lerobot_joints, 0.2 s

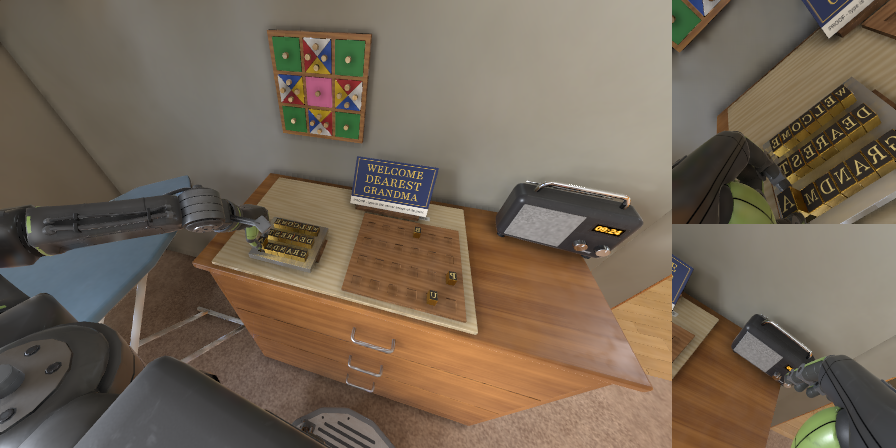R joints 117 67 -76 110 -92 96 -137, 436 -306 353, 0 0 -100, 100 0 0, 96, tips 15 -12 123, 21 106 124, 4 106 125, -13 107 122, -28 104 102. L joints 81 91 -95 129 47 -57 60, 398 375 63, 1 2 -100, -99 -14 -2, 10, tips 16 -30 124, 16 -64 125, 6 -45 63, -10 -43 56, -22 -42 51. Torso joints 408. Base. Head 24 45. Camera 96 33 534, 65 28 -71, 40 -92 0
{"right_j1.pos": 116.6, "right_j2.pos": 67.0, "right_j3.pos": -76.0, "right_j4.pos": 110.0, "right_j5.pos": -92.2, "right_j6.pos": 95.6, "right_j7.pos": -137.5, "right_grip.pos": 100, "right_thumb_x.pos": 14.9, "right_thumb_y.pos": -12.0, "right_thumb_z.pos": 123.1, "right_index_x.pos": 21.1, "right_index_y.pos": 105.6, "right_index_z.pos": 124.2, "right_middle_x.pos": 3.9, "right_middle_y.pos": 106.3, "right_middle_z.pos": 125.3, "right_ring_x.pos": -12.6, "right_ring_y.pos": 106.7, "right_ring_z.pos": 121.6, "right_little_x.pos": -28.2, "right_little_y.pos": 104.4, "right_little_z.pos": 102.2, "left_j1.pos": 80.7, "left_j2.pos": 90.9, "left_j3.pos": -95.1, "left_j4.pos": 129.3, "left_j5.pos": 47.1, "left_j6.pos": -56.8, "left_j7.pos": 60.4, "left_grip.pos": 10, "left_thumb_x.pos": 16.4, "left_thumb_y.pos": -29.6, "left_thumb_z.pos": 123.9, "left_index_x.pos": 15.9, "left_index_y.pos": -64.4, "left_index_z.pos": 125.5, "left_middle_x.pos": 6.5, "left_middle_y.pos": -44.5, "left_middle_z.pos": 63.1, "left_ring_x.pos": -9.9, "left_ring_y.pos": -43.2, "left_ring_z.pos": 56.1, "left_little_x.pos": -21.9, "left_little_y.pos": -42.0, "left_little_z.pos": 51.1, "t1.pos": 407.8, "forward.pos": 0.0, "left.pos": 0.0, "turn_left.pos": 0.0, "pan.pos": 23.5, "tilt.pos": 44.9}

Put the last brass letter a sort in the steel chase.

{"right_j1.pos": 116.6, "right_j2.pos": 67.0, "right_j3.pos": -76.0, "right_j4.pos": 110.0, "right_j5.pos": -92.2, "right_j6.pos": 95.6, "right_j7.pos": -137.5, "right_grip.pos": 100, "right_thumb_x.pos": 14.9, "right_thumb_y.pos": -12.0, "right_thumb_z.pos": 123.1, "right_index_x.pos": 21.1, "right_index_y.pos": 105.6, "right_index_z.pos": 124.2, "right_middle_x.pos": 3.9, "right_middle_y.pos": 106.3, "right_middle_z.pos": 125.3, "right_ring_x.pos": -12.6, "right_ring_y.pos": 106.7, "right_ring_z.pos": 121.6, "right_little_x.pos": -28.2, "right_little_y.pos": 104.3, "right_little_z.pos": 102.2, "left_j1.pos": 80.0, "left_j2.pos": 90.6, "left_j3.pos": -95.6, "left_j4.pos": 129.1, "left_j5.pos": 45.9, "left_j6.pos": -56.2, "left_j7.pos": 61.2, "left_grip.pos": 0, "left_thumb_x.pos": 17.6, "left_thumb_y.pos": -45.6, "left_thumb_z.pos": 118.9, "left_index_x.pos": 18.1, "left_index_y.pos": -47.8, "left_index_z.pos": 120.3, "left_middle_x.pos": 6.5, "left_middle_y.pos": -44.1, "left_middle_z.pos": 63.1, "left_ring_x.pos": -10.1, "left_ring_y.pos": -42.7, "left_ring_z.pos": 55.6, "left_little_x.pos": -21.5, "left_little_y.pos": -42.0, "left_little_z.pos": 51.2, "t1.pos": 407.8, "forward.pos": 0.1, "left.pos": -0.2, "turn_left.pos": 0.0, "pan.pos": 23.5, "tilt.pos": 44.9}
